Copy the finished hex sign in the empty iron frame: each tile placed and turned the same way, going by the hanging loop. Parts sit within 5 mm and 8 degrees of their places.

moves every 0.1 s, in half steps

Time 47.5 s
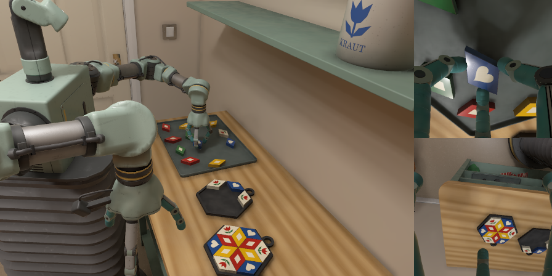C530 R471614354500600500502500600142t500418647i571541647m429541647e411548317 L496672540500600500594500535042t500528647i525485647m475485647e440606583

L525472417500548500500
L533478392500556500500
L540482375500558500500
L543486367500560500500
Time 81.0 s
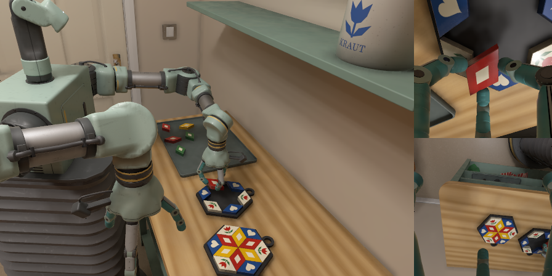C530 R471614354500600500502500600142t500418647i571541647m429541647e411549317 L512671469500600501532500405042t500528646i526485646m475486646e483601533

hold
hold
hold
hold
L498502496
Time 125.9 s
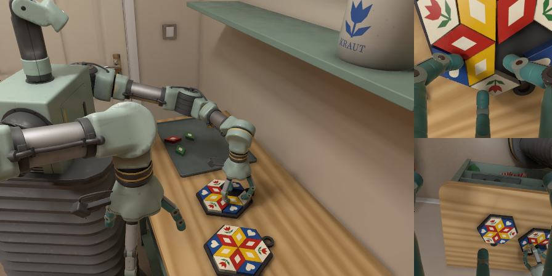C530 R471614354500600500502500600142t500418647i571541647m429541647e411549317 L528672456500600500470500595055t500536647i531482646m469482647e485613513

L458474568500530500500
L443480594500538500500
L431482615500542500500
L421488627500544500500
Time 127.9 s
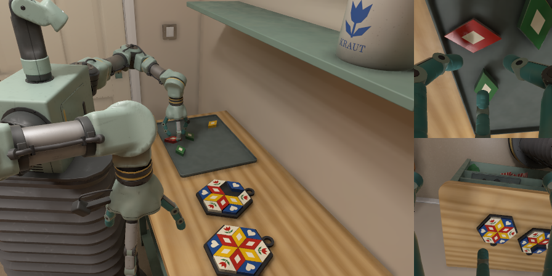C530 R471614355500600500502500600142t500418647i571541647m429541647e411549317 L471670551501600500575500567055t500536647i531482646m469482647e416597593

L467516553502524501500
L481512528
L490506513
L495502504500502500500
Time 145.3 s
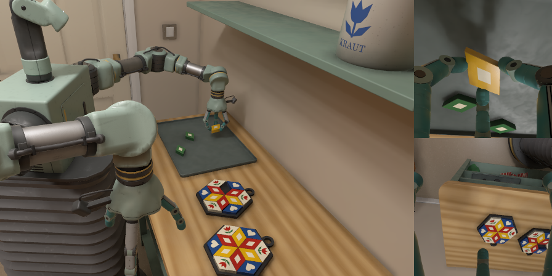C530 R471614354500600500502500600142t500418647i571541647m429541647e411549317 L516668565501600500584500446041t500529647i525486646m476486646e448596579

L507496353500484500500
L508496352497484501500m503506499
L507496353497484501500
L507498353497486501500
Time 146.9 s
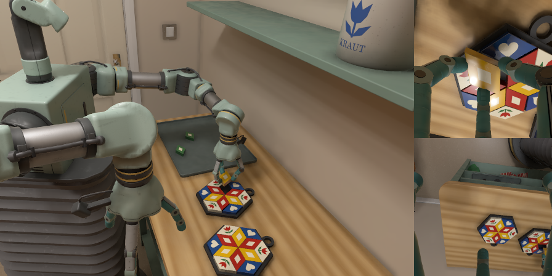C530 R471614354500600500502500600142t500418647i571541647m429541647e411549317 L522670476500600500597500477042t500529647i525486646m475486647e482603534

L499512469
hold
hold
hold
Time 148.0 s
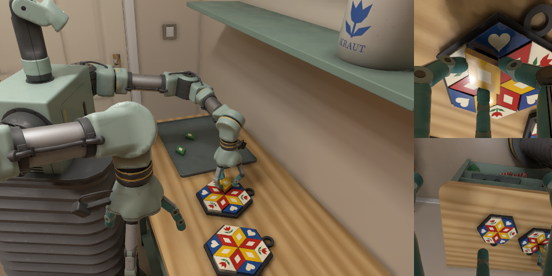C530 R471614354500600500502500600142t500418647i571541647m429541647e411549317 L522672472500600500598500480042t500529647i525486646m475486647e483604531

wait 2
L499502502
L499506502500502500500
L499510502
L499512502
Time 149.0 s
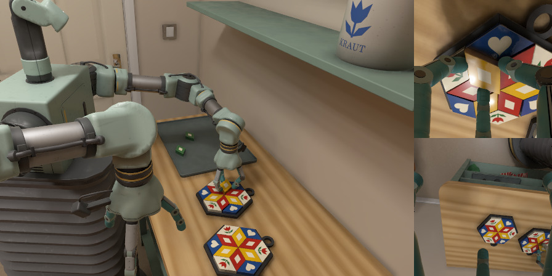C530 R471614354500600500502500600142t500418647i571541647m429541647e411549317 L522675472500600500598500479042t500529647i525486646m475486647e483606530

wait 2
Lt500496499i498503499m502503499
Lt500499500i499500500m500500501
Lt500502500i501499500m499499500
Lt500503500i503499500m497499500
Lt500504500i504499500m496498500
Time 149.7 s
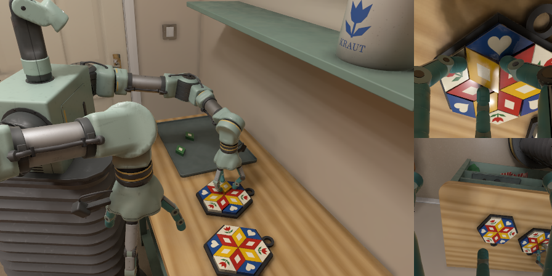C530 R471614354500600500502500600142t500418647i571541647m429541647e411549317 L522675472500600500598500479046t500532647i526485646m474486647e483606530

Lt500505500i505498500m494497500
Lt500505500m494496500
Lt500504499i503498500m495496500
Lt500501499m496497500
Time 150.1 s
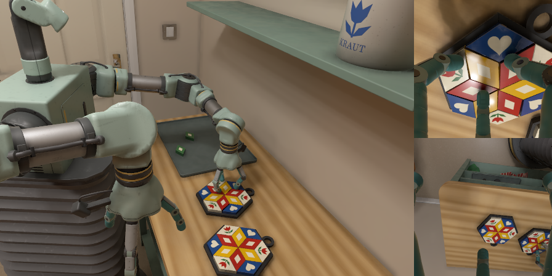C530 R471614354500600500502500600142t500418647i571541647m429541647e411549317 L522675472500600500598500479057t500537647i530483646m468482647e483606530

Lt500499500
Li502499500
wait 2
L497484501i501499501m501500500
L496470502t500505500i505497501m496498500
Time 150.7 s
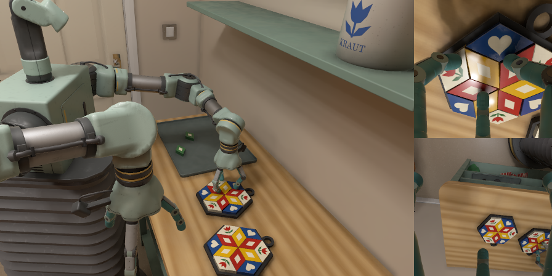C530 R471614354500600500502500600142t500418647i571541647m429541647e411549317 L522674472500600500598500479059t500536647i533481647m467481646e483606530

L495460509501498498500t500513500i512493500m489494500
L489458519500496500500t500519500i515491500m485492500
L479446532500492500500
L470432547500488500500
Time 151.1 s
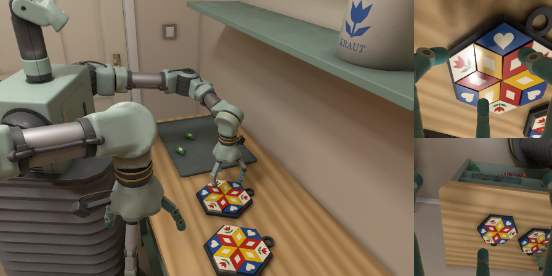C530 R471614354500600500502500600142t500418647i571541647m429541647e411549317 L521667474501600500598499481092t500555647i547473647m453473647e483602533

L459414566500486500500
L451402580500484500500
L446402589500484500500
L445408591500484500500
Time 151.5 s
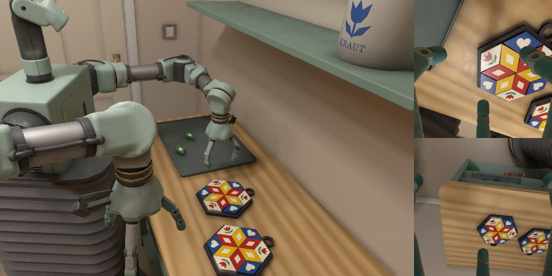C530 R471614354500600500502500600142t500418647i571541647m429541647e411549317 L514653487501600500599499490095t500556647i548472647m452473646e478594546

L447428583499484502500
L456446572501486503500
L466466554501488503500
L476480537502490501500
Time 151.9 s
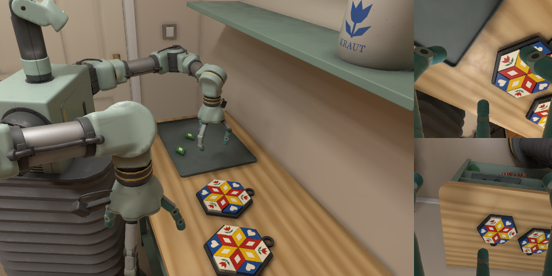C530 R471614354500600500502500600142t500418647i571541647m429541647e411549317 L507644498501600500600499497095t500556647i548472647m452473646e470588557

L485490521
hold
hold
hold
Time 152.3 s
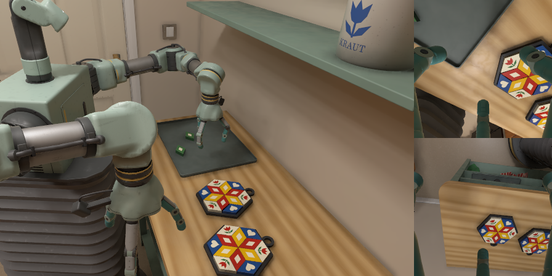C530 R471614354500600500502500600142t500418647i571541647m429541647e411549317 L506644499501600500600499500095t500556647i548472647m452473646e469587559

hold
hold
hold
hold
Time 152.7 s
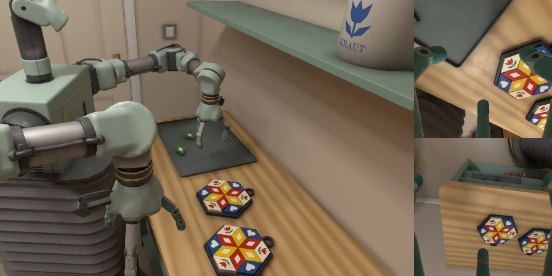C530 R471614354500600500502500600142t500418647i571541647m429541647e411549317 L506644499501600501600499500095t500556647i548472647m452473646e469587559

hold
hold
hold
hold
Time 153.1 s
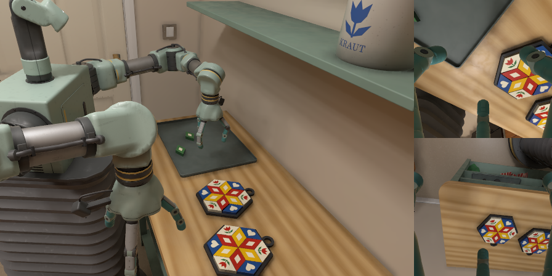C530 R471614354500600500502500600142t500418647i571541647m429541647e411549317 L506644499501600501600499500095t500556647i548472647m452473646e469587559

done
